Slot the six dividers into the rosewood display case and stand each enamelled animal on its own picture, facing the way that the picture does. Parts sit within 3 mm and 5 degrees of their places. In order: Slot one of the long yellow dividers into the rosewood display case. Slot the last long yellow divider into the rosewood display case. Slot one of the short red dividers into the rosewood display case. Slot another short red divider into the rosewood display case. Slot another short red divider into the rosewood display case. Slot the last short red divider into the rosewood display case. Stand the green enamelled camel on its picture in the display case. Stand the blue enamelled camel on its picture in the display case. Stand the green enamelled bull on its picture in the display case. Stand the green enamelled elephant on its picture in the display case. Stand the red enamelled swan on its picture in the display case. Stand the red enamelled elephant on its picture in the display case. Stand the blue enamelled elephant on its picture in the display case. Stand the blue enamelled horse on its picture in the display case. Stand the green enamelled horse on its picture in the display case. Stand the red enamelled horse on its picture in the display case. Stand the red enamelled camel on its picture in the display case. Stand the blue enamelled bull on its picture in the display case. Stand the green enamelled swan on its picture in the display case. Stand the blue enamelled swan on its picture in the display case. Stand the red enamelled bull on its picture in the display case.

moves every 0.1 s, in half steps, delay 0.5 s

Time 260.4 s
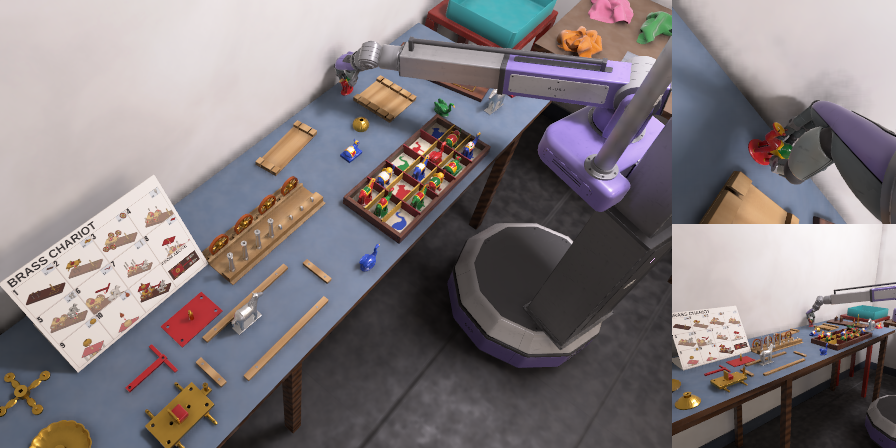C555 R528838637519595524421500562018t515530622i524563623m506563623r492531577l482532569e566784602

Rl501499501
hold
hold
hold
hold
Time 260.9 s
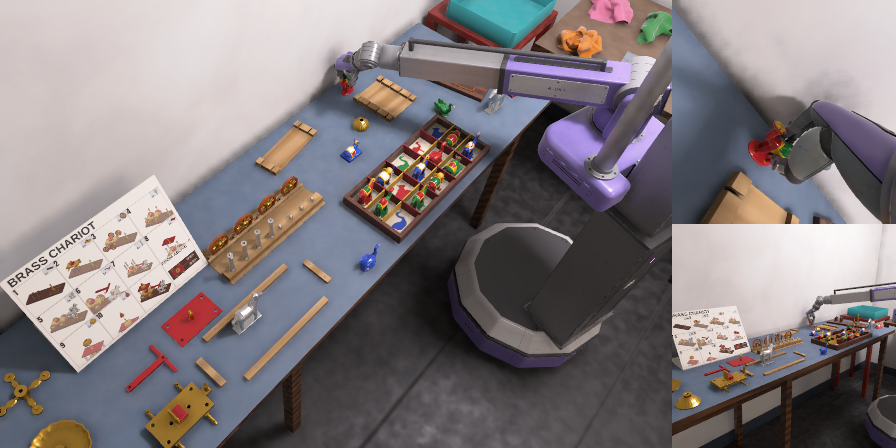C555 R528838637519595524421500562016t515531622i523562623m506563623r492529572l484530562e566784602

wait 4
R503482500
R503466500
R502446501
R503432500
R509416494
R514406488500496500500
R519394481500480500500
R523388472500460500500
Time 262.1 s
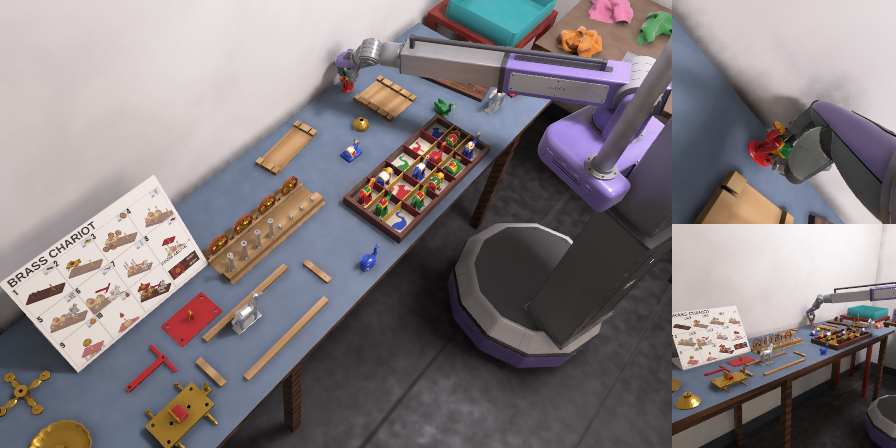C555 R528833637519595524421500562016t515531622i523562623m506563623r492529572l484530563e566780602

R543410452500434500500
R561442433501414498500
R571470423501402498500
R573484420500396500500
R575494421498396499500
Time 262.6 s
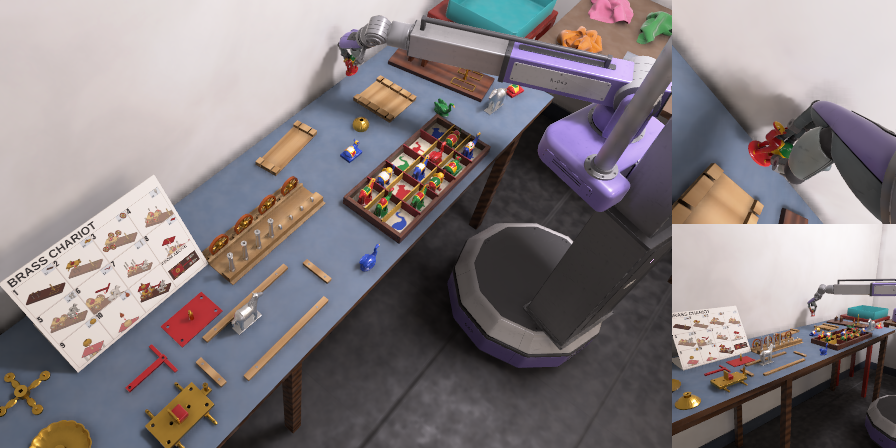C555 R531809633516595527414500551016t515531622i523562623m506563623r492529572l484530563e573759600

R575498421498398499500
R575500421498398499500
R573500424500398500500
R573500424500396500500
R571500423498396499500
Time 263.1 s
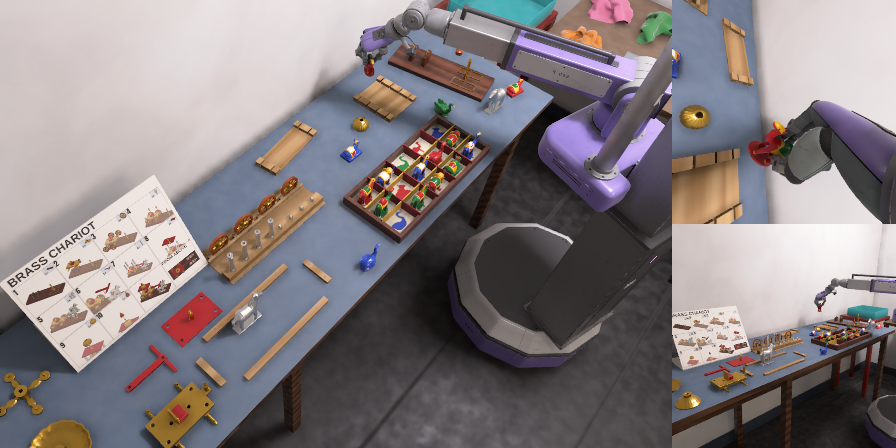C555 R546801615492594532404502471016t515531622i523562623m506563623r492529572l484530563e599752600

R572500421500396497500
R570500425500396497500
R570500425500396497500
R569502426500400500500
R564502433502406501500
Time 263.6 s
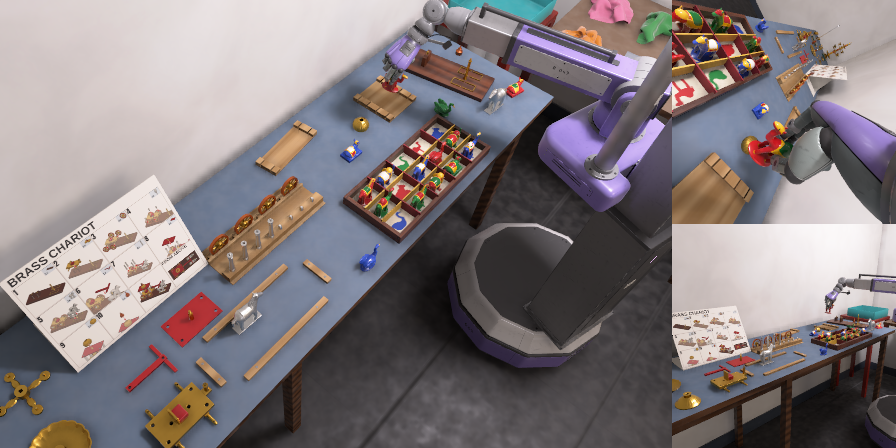C555 R562800597471594518454503411016t515531622i523562623m506563623r492529572l484530563e609752602

R556504440504416505500
R544516453505436506500
R532530466505456506500
R517542483501476498500
R506546495498490493500
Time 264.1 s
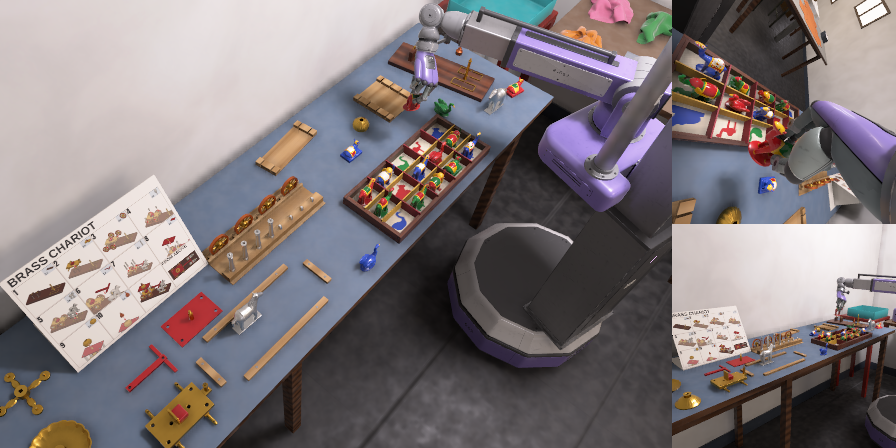C555 R580800575466593489546506411016t515531622i523562623m506563623r492529572l484530563e605751594

R502546501497498490500
R502540501497500490500
R502526501
R500512500
hold
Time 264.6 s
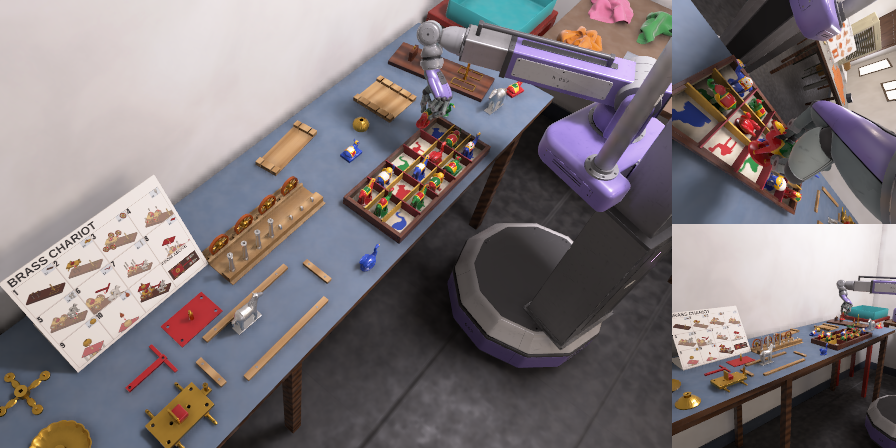C555 R587808568470593479573509433016t515531622i523562623m506563623r492529572l484530563e603757586

hold
hold
R502508501498500493500
R500520500497500488500
R496544499495500486500
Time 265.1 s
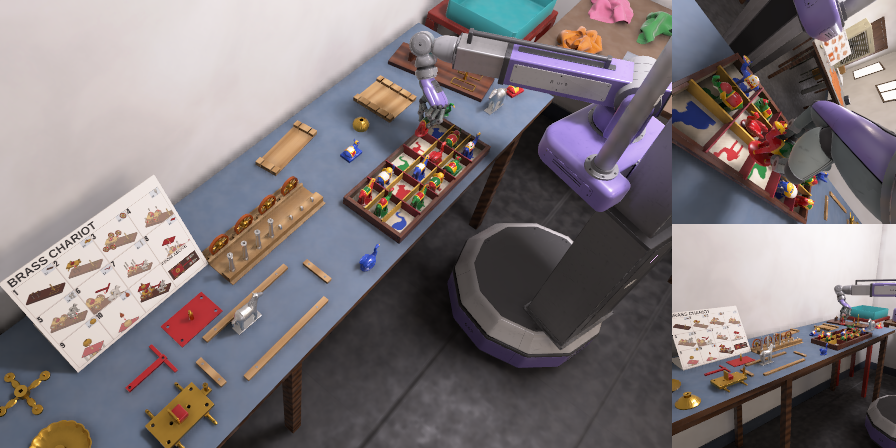C555 R586815568474594478574505432016t515531622i523562623m506563623r492529572l484530563e601763587

R496564499495500486500
R497574500
R502570501
R502554501
R502536501
R502520501500500500500
